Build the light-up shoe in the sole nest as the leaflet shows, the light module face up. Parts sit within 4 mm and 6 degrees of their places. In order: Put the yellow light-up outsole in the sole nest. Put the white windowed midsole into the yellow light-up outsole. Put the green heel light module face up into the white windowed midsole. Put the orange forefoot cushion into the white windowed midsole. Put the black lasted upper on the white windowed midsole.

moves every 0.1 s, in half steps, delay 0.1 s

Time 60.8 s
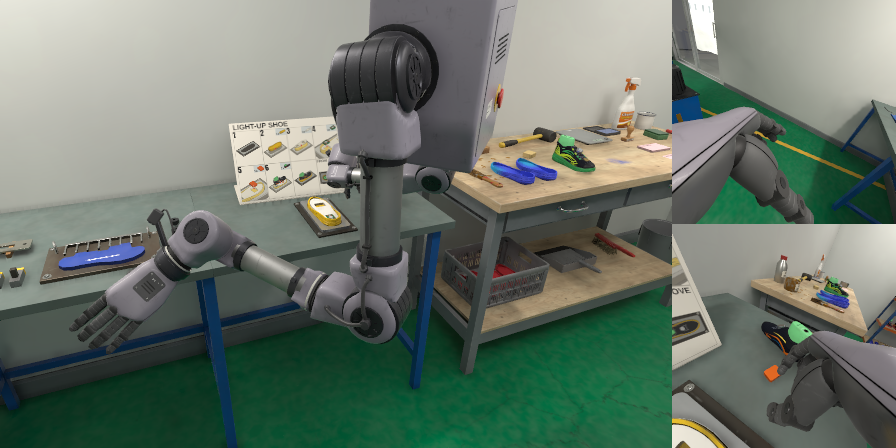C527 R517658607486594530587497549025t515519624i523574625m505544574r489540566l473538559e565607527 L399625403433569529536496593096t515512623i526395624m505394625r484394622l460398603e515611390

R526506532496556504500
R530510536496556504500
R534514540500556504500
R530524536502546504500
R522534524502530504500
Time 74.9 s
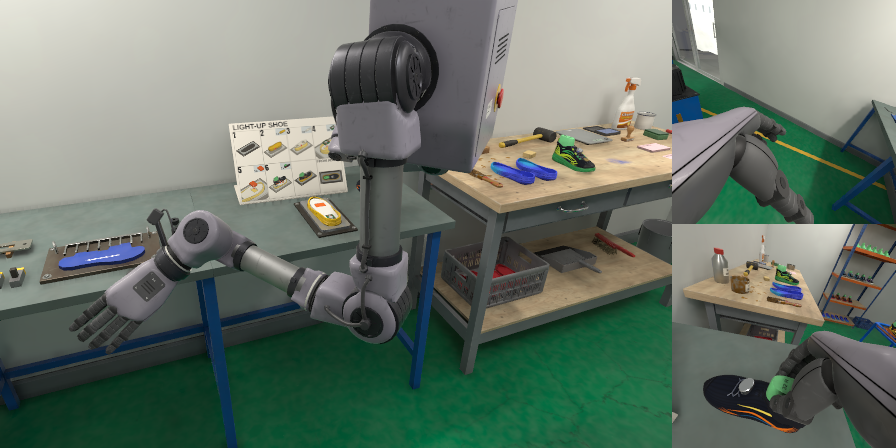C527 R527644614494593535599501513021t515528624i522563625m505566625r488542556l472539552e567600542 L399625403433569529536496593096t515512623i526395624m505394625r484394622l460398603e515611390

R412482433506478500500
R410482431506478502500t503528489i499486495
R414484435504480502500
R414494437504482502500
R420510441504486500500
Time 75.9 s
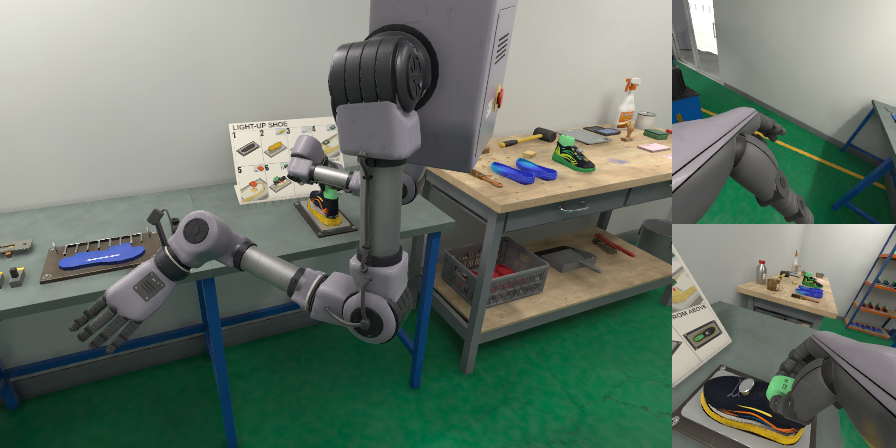C527 R493646589485591538593499537021t515528624i522563625m505566626r488543556l472540551e542609514 L399625403433569529536496593096t515512623i526395624m505394625r484394622l460398603e515611390

R500498500
hold
hold
hold
R498500502504498498500
R498504502506498498500
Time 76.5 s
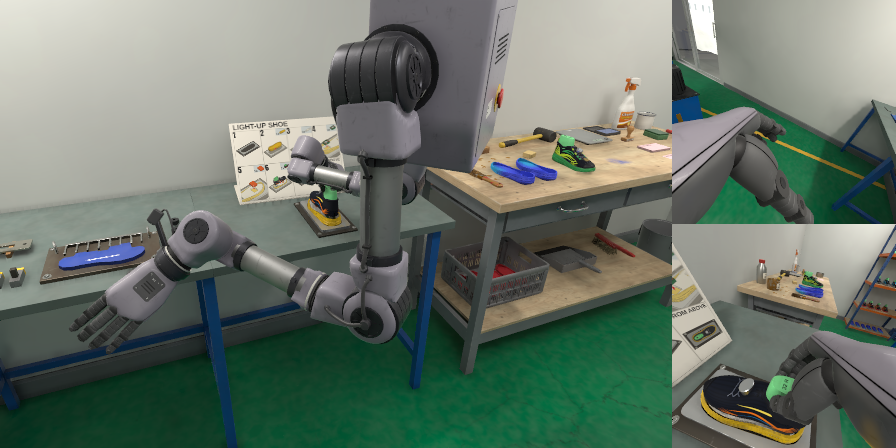C527 R493646589485591539593500537021t515528624i522563625m505566626r488543556l472540551e542609514 L399625403433569529536496593096t515512623i526395624m505394625r484394622l460398603e515611390

R498510500506500498500
R500514500
R500512498
R500510498
R500508500498500500500
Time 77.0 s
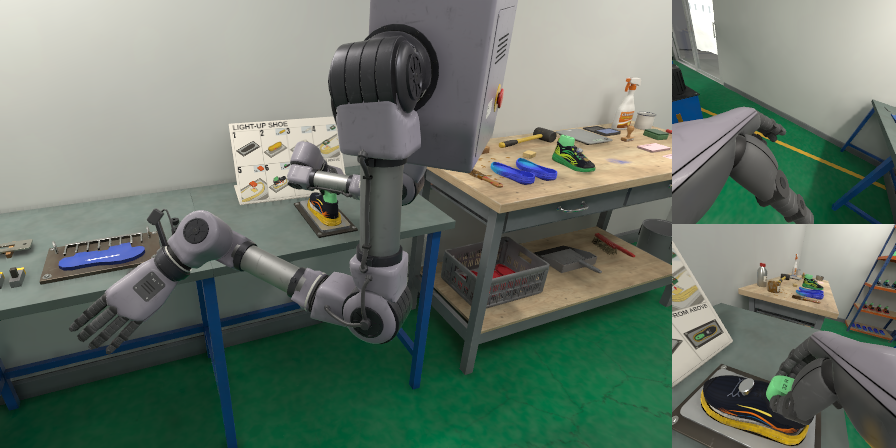C527 R493649589486590541593497537021t515528624i522563625m505566626r488543556l472540551e541609513 L399625403433569529536496593096t515512623i526395624m505394625r484394622l460398603e515611390

R500506502496500498500
R500504504
R500504502
hold
hold
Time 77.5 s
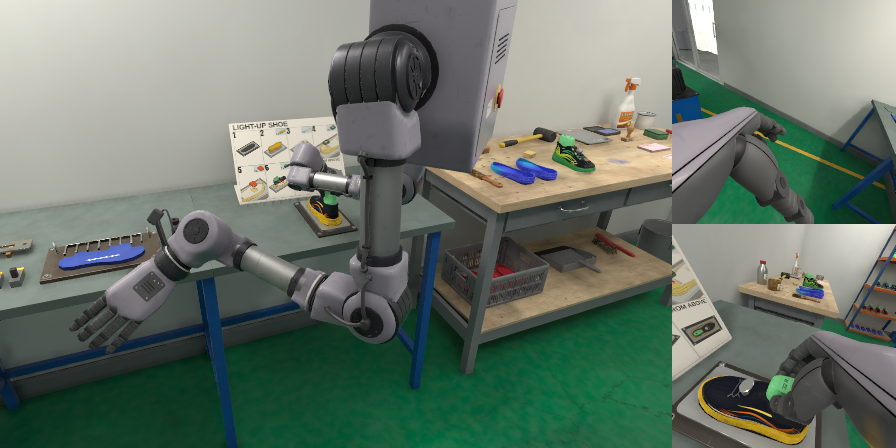C527 R493651590487591540593497537021t515528624i522563625m505566626r488543556l472540551e541609513 L399625403433569529536496593096t515512623i526395624m505394625r484394622l460398603e515611390

R500502500498500500500
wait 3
Rt502515496i499493498m500491497
R500500500t499500500i500499500m500499500
Rt500499500i500501500m500501500
hold
Rt500500499i500501500m500501500
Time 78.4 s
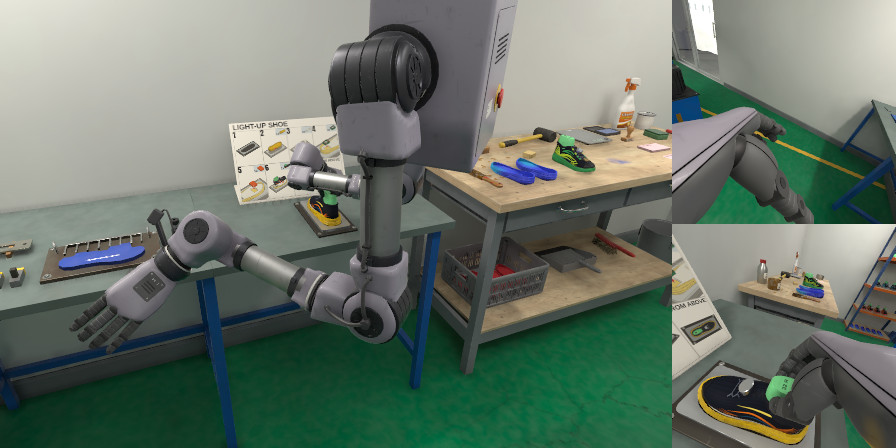C527 R493651590487591539593497537025t515526624i522564626m505568626r488543556l472540551e541609514 L399625403434569529536496593096t515512623i526395624m505394625r484394622l460398603e515611390

Ri500501500m500501500
Rt500496500i500505500m500505500r500500501
R498498500t500492500i501509499m500508499r500498505l500499504
R500484500t500491500i501510499m500508499r500497506l501498505
R500464500t500495500i501507500m500504500r500498507l501498506
R502442496r500499505l500499504
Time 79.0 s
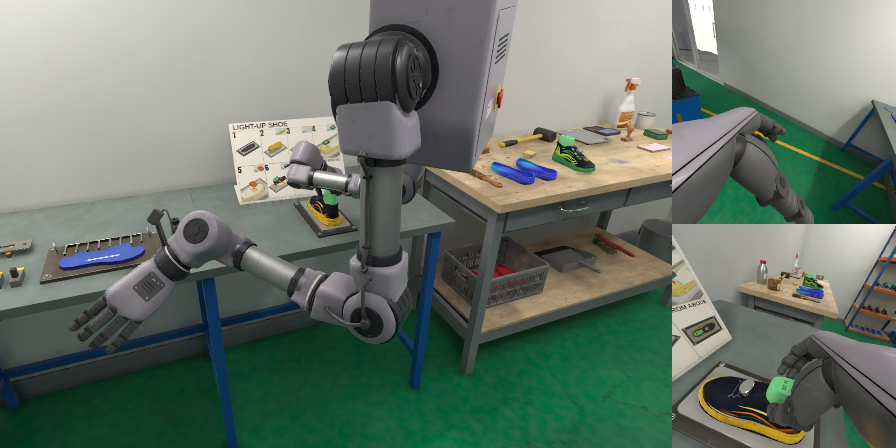C527 R493649590487591539593497537043t515518624i523575625m505577625r489540561l473538555e541609514 L399625403433569529536496593096t515512623i526395624m505394625r484394622l460398603e515611390

R508428490r500500504l500500503
R526434466
R542450444
R550468432
R548482438
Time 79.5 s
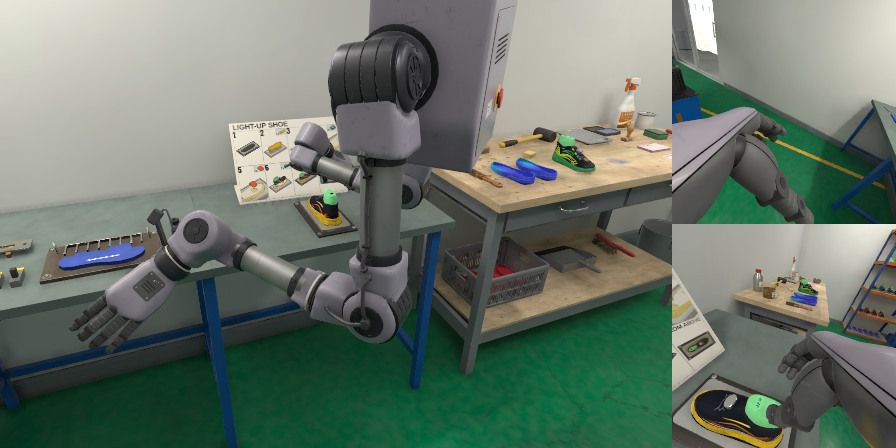C527 R499633581487591539593498537045t515517624i523577625m505577625r489540566l473538559e544610509 L399625403434569529536496593096t515512623i526395624m505394625r484394622l460398603e515611390

R538490450
R528494464
R514496480
hold
hold
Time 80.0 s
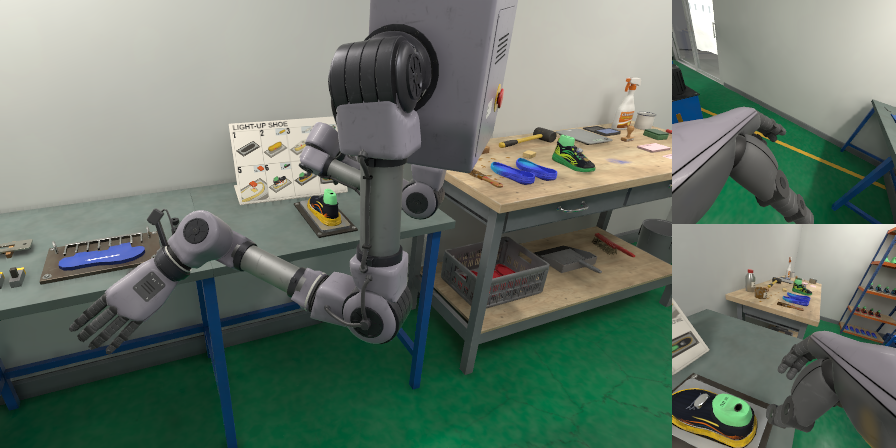C527 R506631571487591539593498537045t515517624i523577625m505577625r489540566l473538559e551612498 L399625403434569529536496593096t515512623i526395624m505394625r484394622l460398603e515611390

hold
hold
hold
hold
hold
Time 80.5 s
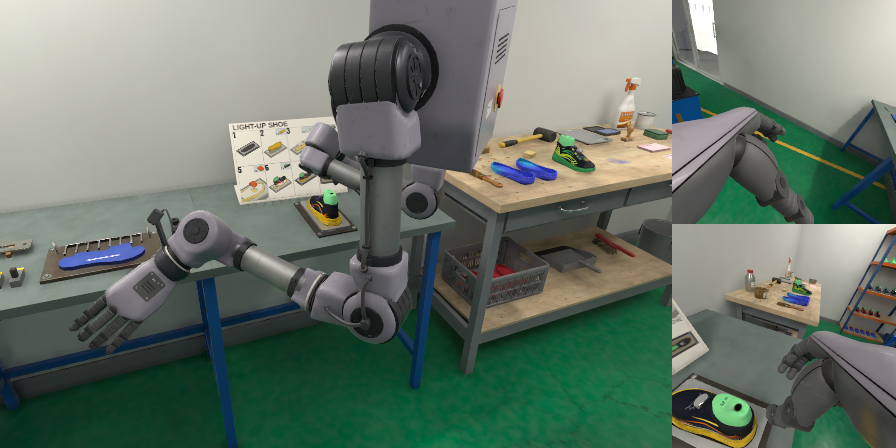C527 R506631571487591539593497537045t515517624i523577625m505577625r489540566l473538559e551612498 L399625403433569529536496593096t515512623i526395624m505394625r484394622l460398603e515611390

hold
hold
hold
hold
hold
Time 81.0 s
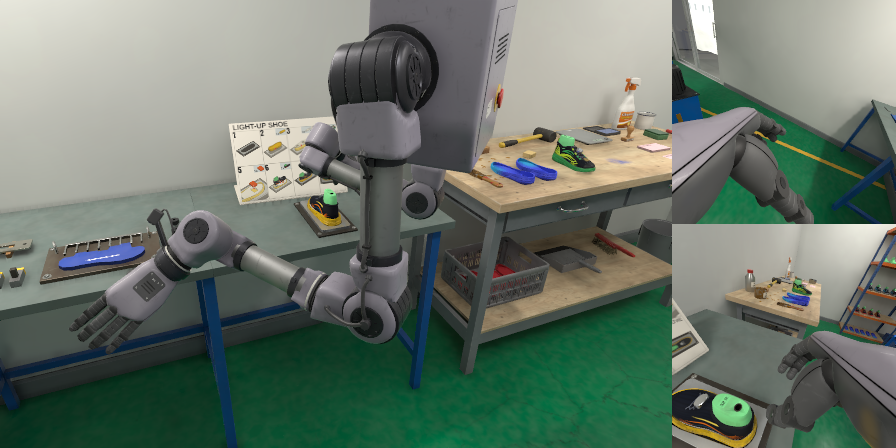C527 R506631571487591539593497537045t515517624i523577625m505577625r489540566l473538559e551612498 L399625403433569529536496593096t515512623i526395624m505394625r484394622l460398603e515611390

done
